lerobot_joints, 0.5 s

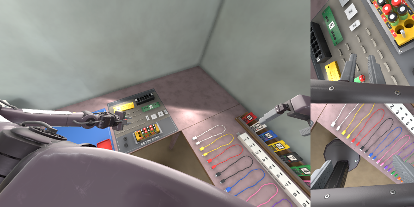R joints -19 130 25 116 -73 33 137, 418 -324 1256, 0 0 -100, 0 -100 0, 110. L joints 9 83 -65 112 -2 -13 6, 389 310 921, 53 -27 -80, -85 -15 -51, 21. Torso joints 907. Base. Head 20 54. Camera 123 26 1608, 54 20 -81, 34 -94 0
{"right_j1.pos": -19.1, "right_j2.pos": 129.6, "right_j3.pos": 25.3, "right_j4.pos": 116.0, "right_j5.pos": -72.6, "right_j6.pos": 33.2, "right_j7.pos": 136.8, "right_grip.pos": 100, "left_j1.pos": 9.1, "left_j2.pos": 83.0, "left_j3.pos": -64.6, "left_j4.pos": 112.2, "left_j5.pos": -1.6, "left_j6.pos": -12.8, "left_j7.pos": 6.4, "left_grip.pos": 19, "t1.pos": 907.1, "forward.pos": 0.0, "left.pos": 0.0, "turn_left.pos": 0.0, "pan.pos": 20.1, "tilt.pos": 54.4}

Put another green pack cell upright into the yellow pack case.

{"right_j1.pos": -19.0, "right_j2.pos": 129.5, "right_j3.pos": 25.3, "right_j4.pos": 116.1, "right_j5.pos": -72.6, "right_j6.pos": 33.2, "right_j7.pos": 136.8, "right_grip.pos": 100, "left_j1.pos": 24.5, "left_j2.pos": 74.1, "left_j3.pos": -59.9, "left_j4.pos": 104.3, "left_j5.pos": -42.4, "left_j6.pos": -25.4, "left_j7.pos": -15.3, "left_grip.pos": 19, "t1.pos": 907.1, "forward.pos": 0.1, "left.pos": 0.0, "turn_left.pos": 0.0, "pan.pos": 20.1, "tilt.pos": 54.4}
